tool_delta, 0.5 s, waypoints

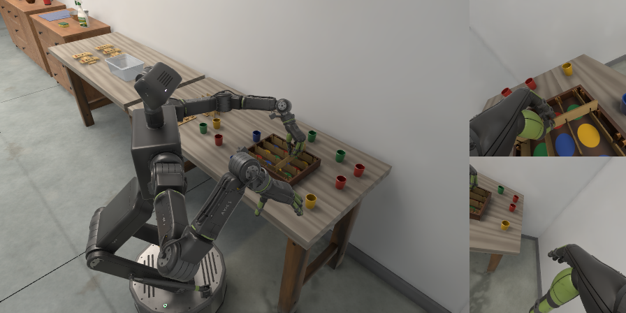R 121 720 665, 0 100 0, 98 0 22, 96, tips 15 -12 123, 21 106 124, 4 106 125, -13 107 122, -28 104 102. L 261 921 1199, -13 97 -22, -71 6 70, 0, tips 15 -40 124, 24 -53 125, 6 -53 125, -10 -43 56, -22 -42 51. Base. Camera 1012, 0 62 79, 100 0 0

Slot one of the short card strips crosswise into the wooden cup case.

R500500500 L498501516500502500500t505483493i498509497m499508497r500500500l501500501 B500500500
